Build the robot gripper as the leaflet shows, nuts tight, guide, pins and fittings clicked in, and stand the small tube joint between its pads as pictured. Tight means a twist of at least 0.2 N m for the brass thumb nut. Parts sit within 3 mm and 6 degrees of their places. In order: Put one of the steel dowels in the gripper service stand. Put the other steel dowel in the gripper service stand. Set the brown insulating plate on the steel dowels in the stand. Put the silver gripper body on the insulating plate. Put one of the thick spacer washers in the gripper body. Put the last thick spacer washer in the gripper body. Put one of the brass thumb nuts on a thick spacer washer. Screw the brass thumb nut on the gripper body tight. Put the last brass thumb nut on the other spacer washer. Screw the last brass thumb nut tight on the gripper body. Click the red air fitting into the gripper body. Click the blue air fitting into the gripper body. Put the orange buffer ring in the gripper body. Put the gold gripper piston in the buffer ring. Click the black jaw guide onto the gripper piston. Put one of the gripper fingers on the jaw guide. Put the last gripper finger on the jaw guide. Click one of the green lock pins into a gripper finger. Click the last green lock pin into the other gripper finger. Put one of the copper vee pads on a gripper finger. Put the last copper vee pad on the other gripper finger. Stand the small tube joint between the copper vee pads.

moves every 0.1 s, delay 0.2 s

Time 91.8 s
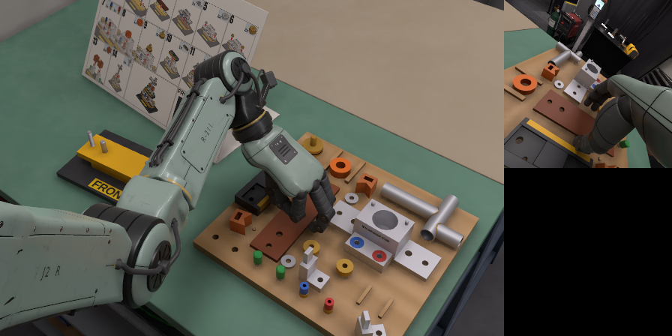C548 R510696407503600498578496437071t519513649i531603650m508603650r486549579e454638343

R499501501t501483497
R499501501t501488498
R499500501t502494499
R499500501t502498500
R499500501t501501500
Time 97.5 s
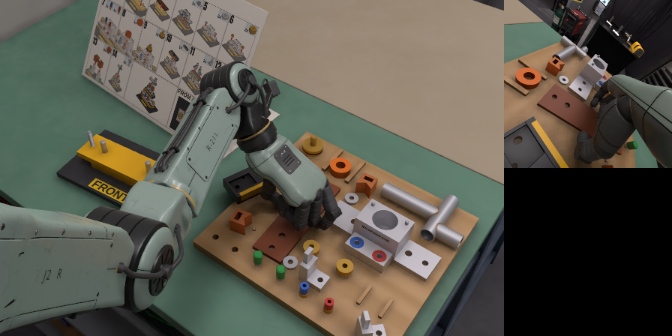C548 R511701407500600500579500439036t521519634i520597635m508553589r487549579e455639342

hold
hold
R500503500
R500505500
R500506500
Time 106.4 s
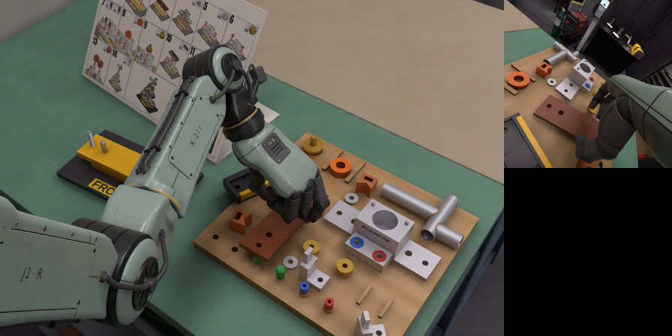C548 R506691403500600500581500441039t520516640i520596641m508552590r487548580e452636336

Rt500497502i501505503m500500505
Rt503489507i503514508m499502524
Rt497480509i505518509m498526549
Rt498478505i509521504m500564551
Rt499485501m501561531
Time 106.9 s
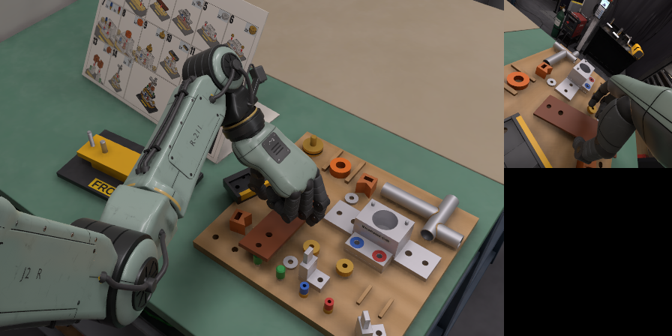C548 R506690403500600500581500441053t521508645i521607648m507552607r487548580e452636336

Rt501492499i505507498m502544508
Rt501496499i502502499m501519500
hold
hold
R503501503497500502500t500507501i500493501m500495500
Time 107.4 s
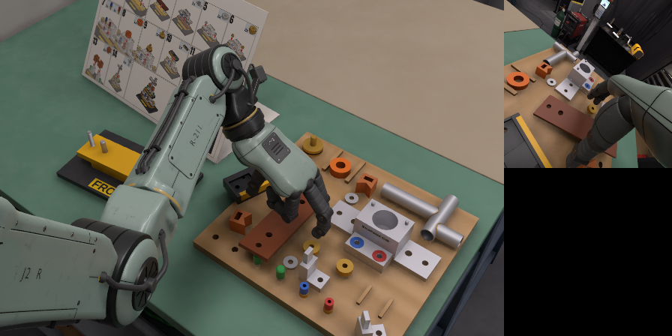C548 R506690403500600500581500441115t520487648i530625649m508624650r487548580e452636336

R505502506494500504500t500511501i500490501m500491500
R504502505495500503500t500513501i500488501m500489500
Rt500511500i500490500m500489500
Rt500511500i500490500m500490500
Rt500511500i500490500m500490500
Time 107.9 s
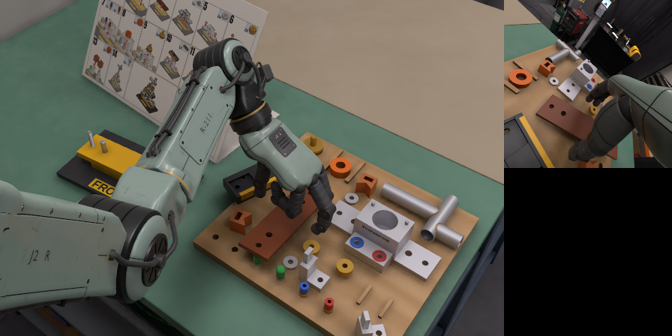C548 R507691404496600494581500441095t520500649i530613650m508615650r487548580e454632341

Ri500495500m500489500
Rt500505500i500495500m500495500
Rt500499500i501500500m501500500
Rt500503500i500497500m500499500r500500499
R500503500500500501500t499501500m500497500r500501500
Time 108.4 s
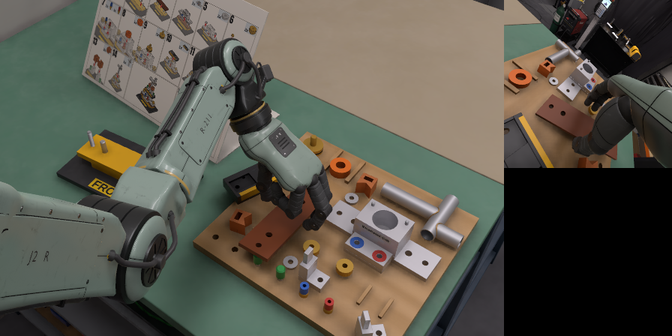C548 R507691404496600494581500441070t520512649i530601650m508601650r487548580e454632341

R500509502t500509500i500495500m500495500r500500499
R500512503t499500500i500499500m500499500r500500501
R500511501t500499500
R500508500501500500500m500501500
hold
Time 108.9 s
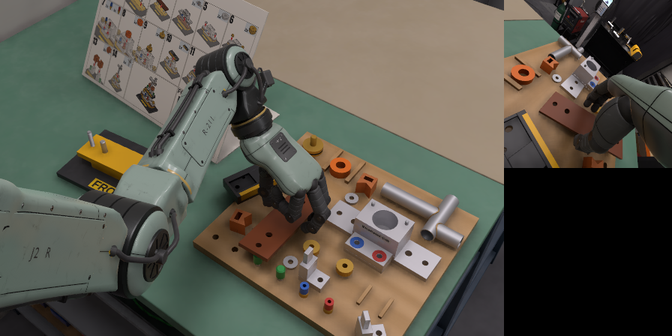C548 R507695405495600494581500441063t519516649i531598650m508598650r487548580e454631342

hold
Rt500502500i500498500m500498500
Rt500505500i500495500m500495500
Rt500505500
Rt500504500i500495500m500495500
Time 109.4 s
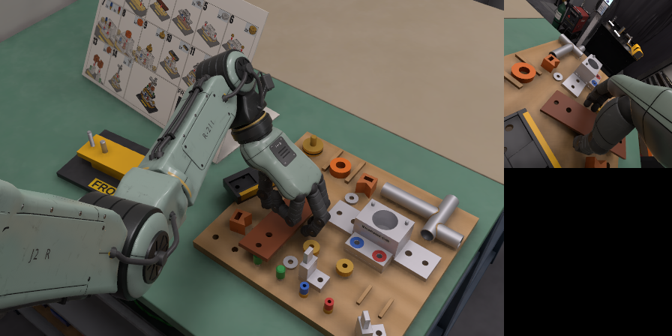C548 R507696405495600495581501441064t519515649i531597650m508598650r487548580e454632342

Rt500504500i500495500m500495500
Rt500504500i500495500m500495500
Rt500499500i500499500m500499500
Rt501513498i500494499m500495498r500500498
Rt502528494i499487497m500489496r500500496
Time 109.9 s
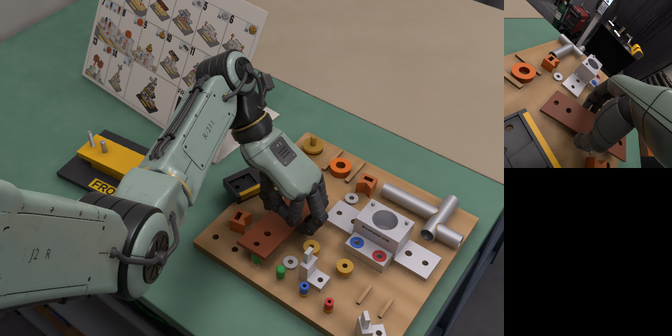C548 R507696405495600495581501441053t520519649i531591650m508591650r487548580e454632341

Rt503538490i498482496m500484495
Rt503536490r500500496
Rt503537490i498481496m499482495r500500497
Rr500500497
Rr500501497
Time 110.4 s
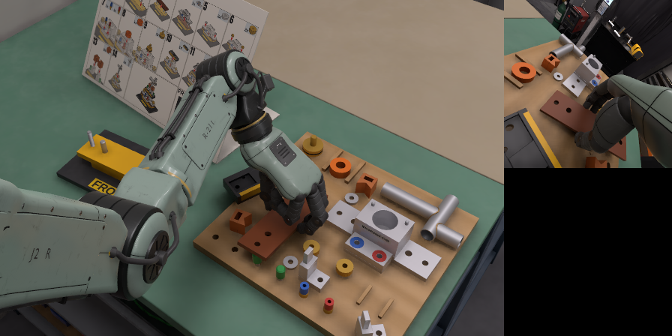C548 R507697405495600495581501441050t520522648i530591650m509591649r487549575e454632341

hold
Rr500501497
R500497500
R500494500r500501497
R500492500
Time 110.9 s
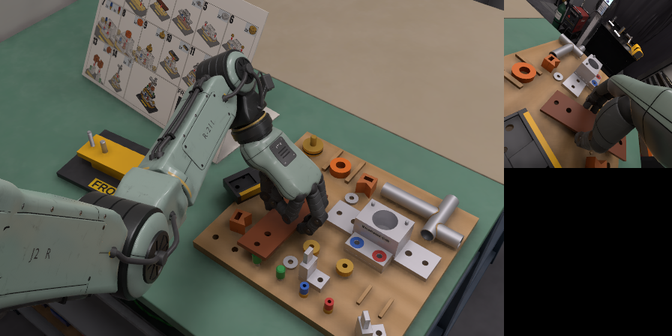C548 R507696405495600495581501441050t520522648i530590650m508590649r487550570e454632342

R499490500
R493485502500496500500r500501499
R486481506500491500500
R479483509501487499500
R474487511502484499500
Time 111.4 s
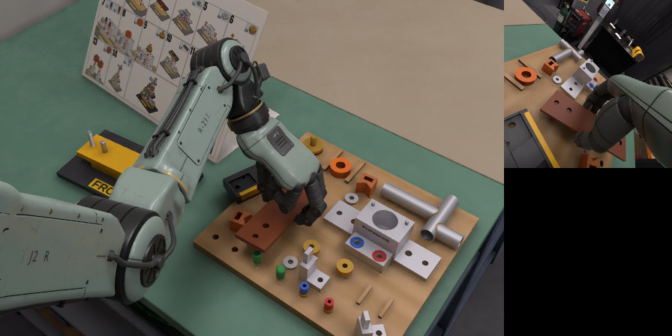C548 R505690406495600495583501445050t520522648i530590650m508590649r487551568e453632341

R472491511501483499500
R473493512501482500500
R473494512502482500500
R472494511502482500500
R472494511502483500500
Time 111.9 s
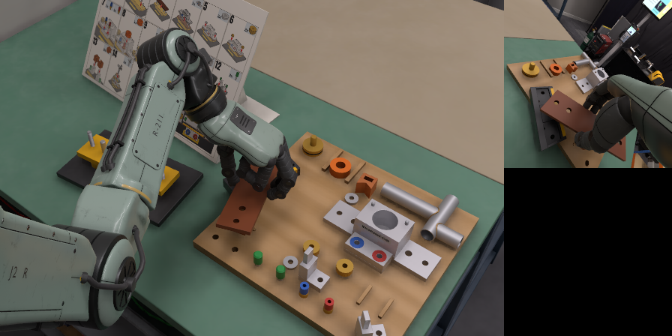C548 R491684412498600496596501474050t520522648i530590650m508590649r487552568e446637335

R473494511502483500500
R473494512502482500500
R473495511502482501500
R473496511502483501500
R473496511502483501500
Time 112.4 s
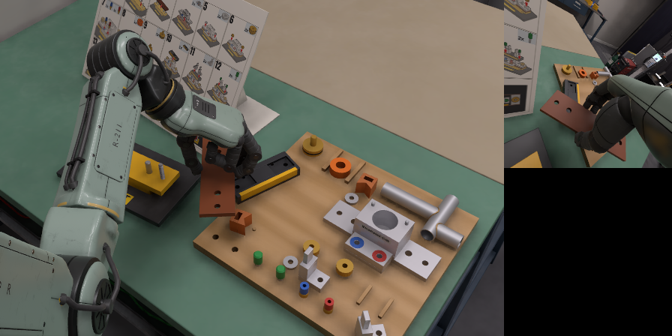C548 R476681419500600499600500507050t520522649i530590650m508590649r487552568e439640329

R472497511502482501500
R473497511502483501500
R473498512502483501500
R473499512502482501500
R473499511502482501500
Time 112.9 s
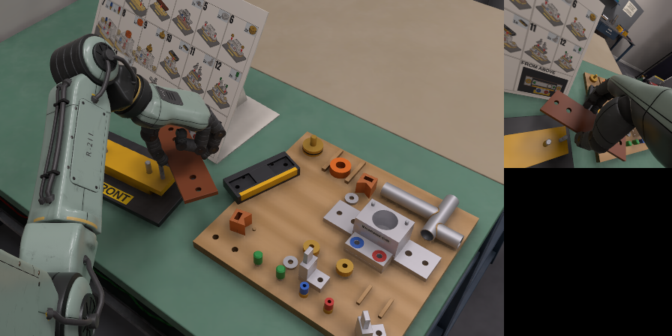C548 R461679426498600502592501540050t519522649i530590650m508590649r487552568e436642325

R474499511502483501500
R473500511502483502500
R473500511502482502500
R474500512501482502500
R474502512501483502500
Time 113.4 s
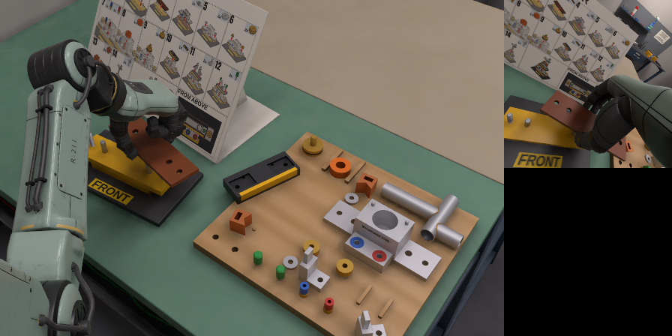C548 R446680432496600504573501568050t519522649i530590650m508590649r487552568e434643323

R477506510502485502500
R481509507501488501500
R489506504501493501500
hold
hold
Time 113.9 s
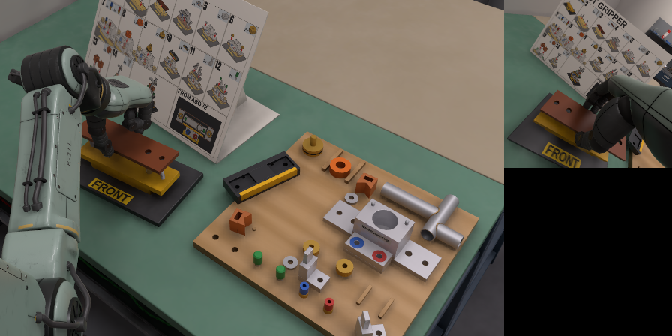C548 R433682438493600504552501586050t519522649i530590650m508590649r487552568e433643323

hold
hold
hold
R499502499499500500500
R499505499499500499500
R499505500
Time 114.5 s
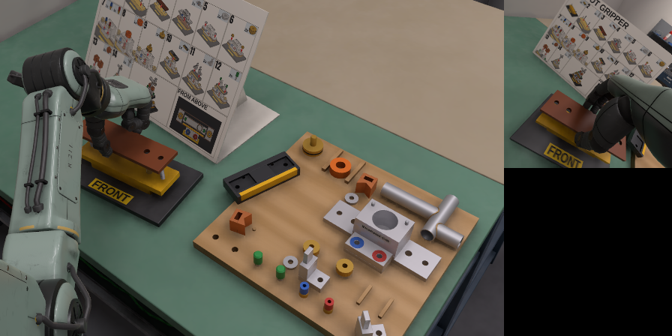C548 R433683438492600504551500586050t519522648i530590650m508590649r487552568e433643323

R499504500
R500503499
R500503499
R500502500
hold
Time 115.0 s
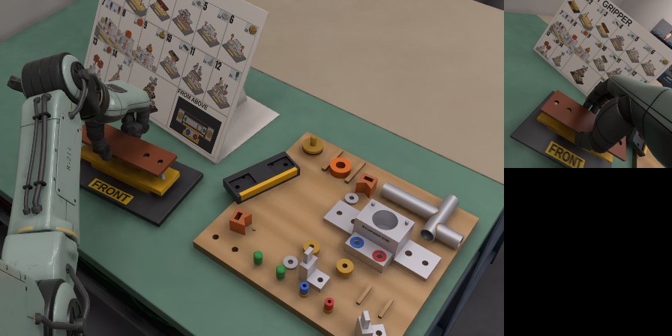C548 R433685437493600503551501586050t519522649i530590650m508590649r487552568e432643323

hold
hold
R500506500
R500514500
R500517499
R500516500
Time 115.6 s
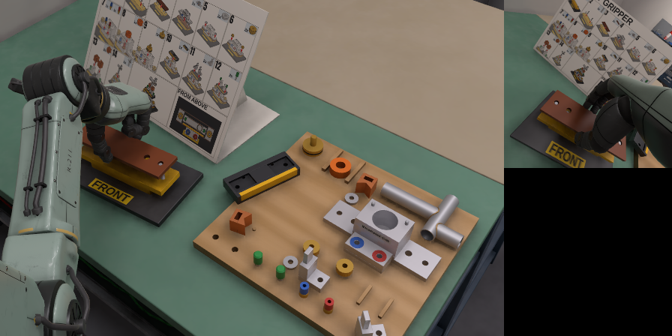C548 R433687438493600504551501586050t519522648i530590650m508590649r487552568e432643323

R500510500
R500505499t502528494i499486498m500487497
Rt501510498i500495499m500495499
Rt500499500i500501500m499500500
Rm500501500
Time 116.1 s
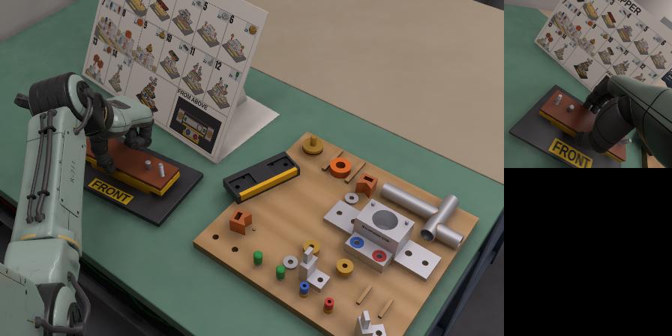C548 R433693438493600504551501586050t519521649i530591650m508590649r487552568e433643322

hold
Rt500499500i500501500m500501500
Rt500498500i500503500m500503500
Rt500493500i500507500m500507500r500499503
Rt500495500r500497507
Rt500497500i500503500m500503500r500497508
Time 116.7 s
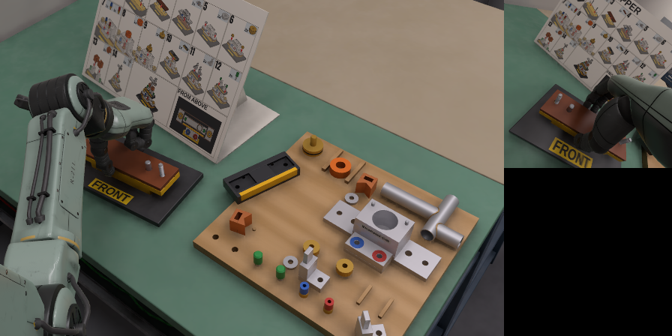C548 R433694437493600503551501586056t519518649i531593650m508593650r487552568e433644322

Ri500499500m500499500r500499507
Rt500501500m500499500r500500505
hold
Rr500500502
hold
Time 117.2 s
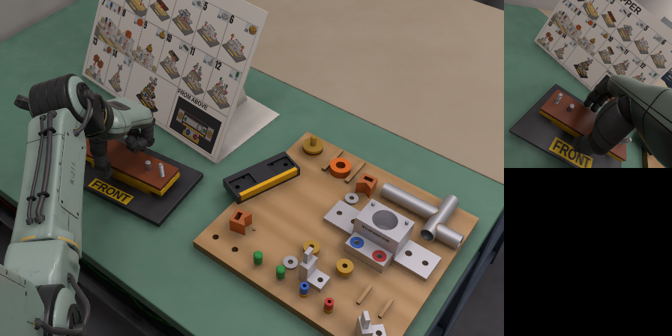C548 R433694437493600503551501586065t519514649i531598650m508598650r487549578e433644322

R500498500t500498500i500502500m500502500
R501489500t500497500i500503500m500503500
R503479499
R511477496499501500500
R522481492
R536487487499501499500
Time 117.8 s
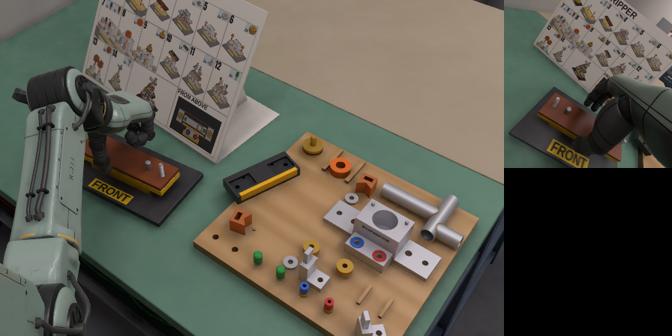C548 R433689437493600504551500586069t519512649i531600650m508600650r487549580e433644322

R547492483499502499500
R551496481500502499500
R551498481500502499500
R551498482499502499500
R550498482499503499500
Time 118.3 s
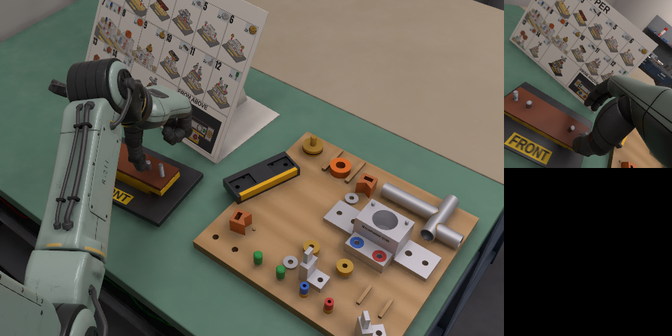C548 R454682430494600503553501584070t519512649i531600650m508601650r487549580e438645316

R550498482499503498500
R551497481
R551498481499502499500
R551498481499503498500
R551498482
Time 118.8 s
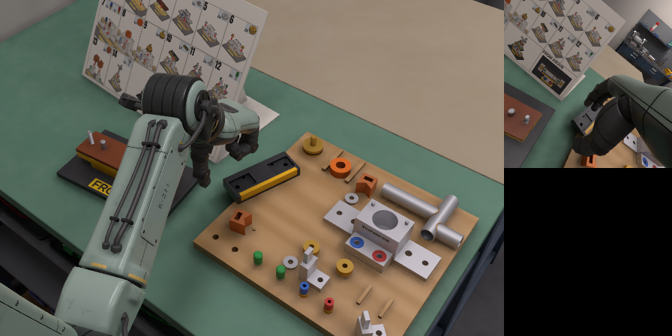C548 R482681419496600502557501582070t519512649i531600650m508601650r487549580e444646312

R551498482500502499500
R551497482499503499500
R550497481499503498500
R551498481
R550498482499502498500
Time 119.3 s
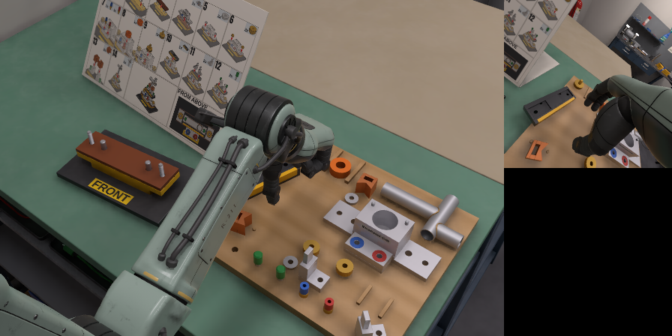C548 R510680408497600501560501580070t519512649i531600650m508601650r487549580e452645311

R550500482
R549503482499502499500
R539507485500502499500
R527508490500502498500
R513506495
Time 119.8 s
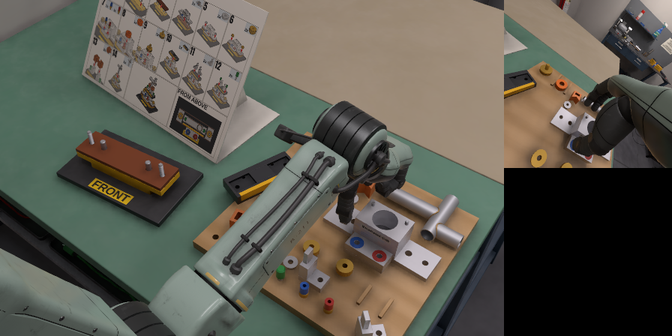C548 R537680398499600500563501578070t519512649i531600650m508601650r487549580e463642313

hold
R499500500
R500500500500500500500
R500500500
R500501500
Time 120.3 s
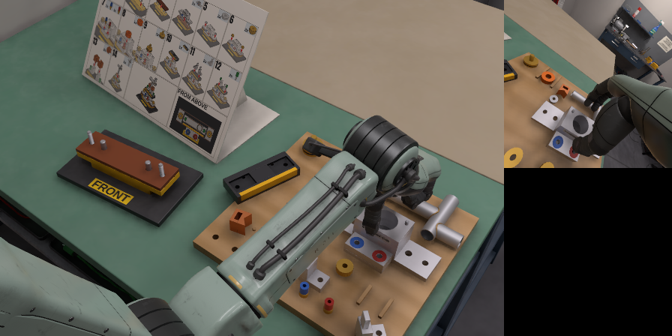C548 R545682395500600500564500577070t519512649i531600650m508601650r487549580e465642313

R499509500
R498516500
R498518500
R499515500501500500500
R500509500
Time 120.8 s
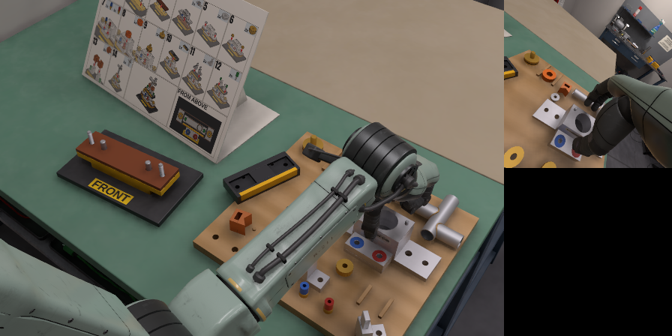C548 R545686395500600500564500577070t519512649i531600650m508601650r487549580e465642313

R500503500
hold
Rt500503500i500498500m500498500
Rt500506500i500495500m500495500
Ri500495500
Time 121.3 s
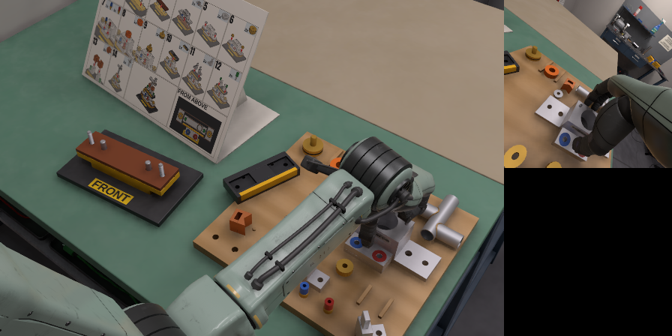C548 R544690395500600501564500577070t519512649i531600650m508601650r487549580e464642312

Rt500505500i500495500m500495500
Rt500504500i500495500m500495500
Rt500504500i500495500m500495500
Rt500503500i500495500m500495500
Rt500504500i500499500m500495500
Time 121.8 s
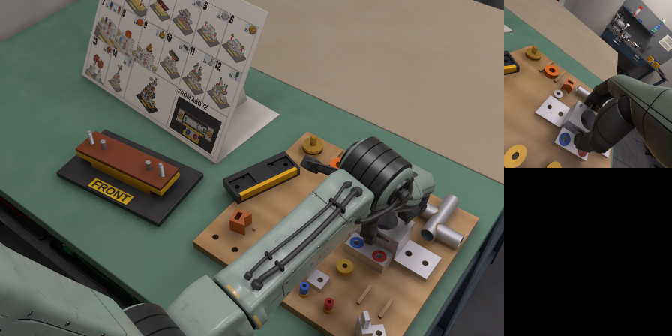C548 R544690395500600501564500577054t519519649i531592650m508593650r487549580e464642312

Rt500504500i500501500m500501500
Rt500499500i500499500m500499500
Rt501512498i500493499m500493498r500500498
Rt502526494i499486498m500485496r500500496
Rt503535490i498481496m499481494
Rr500500496
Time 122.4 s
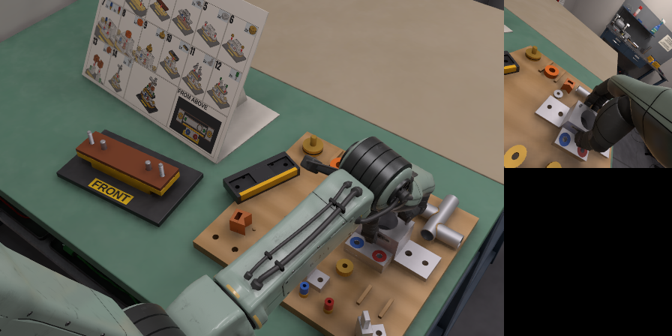C548 R544690395500600501564500577049t520523648i531591650m508591650r487549579e464642312

Rt503536490i498481496m499481494r500500497
Rt503535490r500500497
Rr500501497
hold
R500497499r500501497
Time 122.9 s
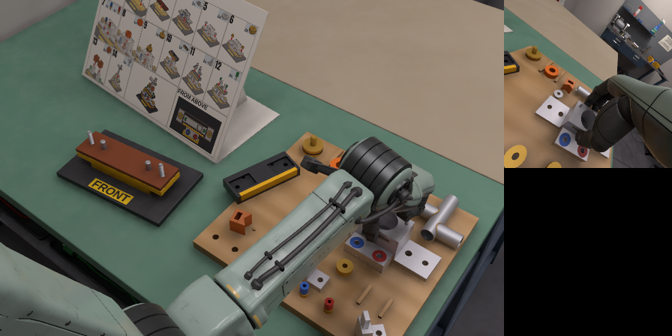C548 R544690395500600501564500577046t519525648i530589650m508589650r487549573e464642312

R500495499
R500491500r500501497
R499486501
R492483504
R481481507
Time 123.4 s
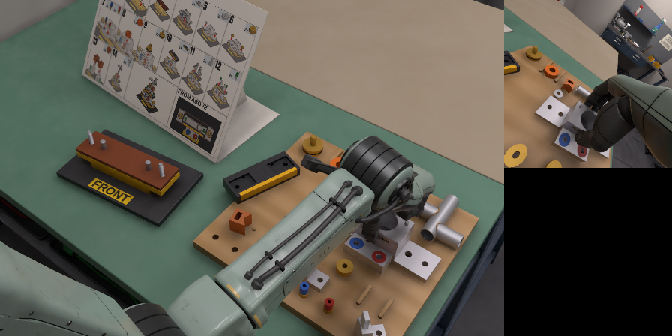C548 R544690394499600500564500577046t519524649i530589650m508589650r487550569e464642312

R466482512500499500500
R456484516500498500500
R450486518499498500500
R449488518499498500500
R449489519500498501500
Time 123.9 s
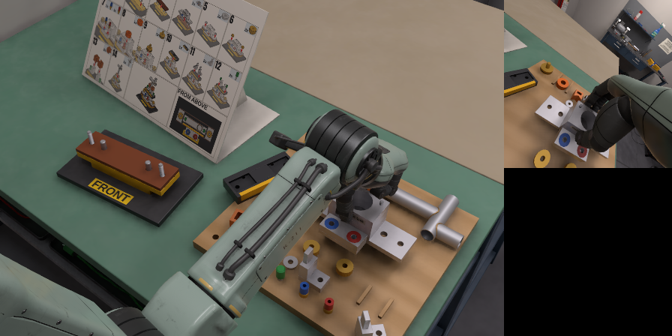C548 R531682400500600501563499578046t519524649i530589650m508589650r487551568e458644311

R450490518500498501500
R450489518500497501500
R449489518
R449489518500498500500
R449489518500498500500
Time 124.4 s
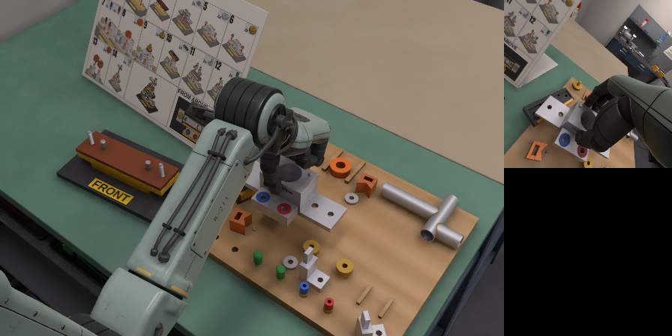C548 R503677410500600500560500580046t519524649i530589650m508589650r487551568e449646311

R449489519500498501500
R450489519500497501500
R450490518
R450492518500498501500
R449493518500497501500
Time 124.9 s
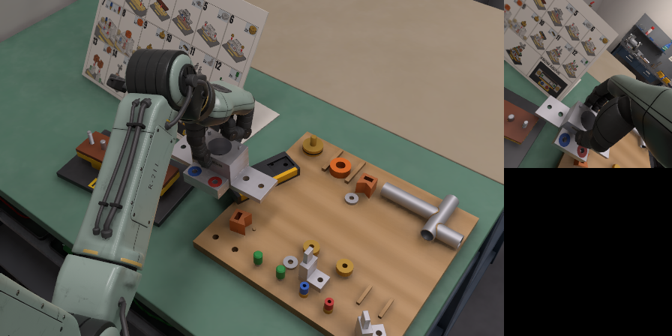C548 R475672421500600500557499582046t519524649i530589650m508589650r487551568e442645315

R449495518
R449498518500498500500
R451500518500498500500
R461503514500498501500
R472504509
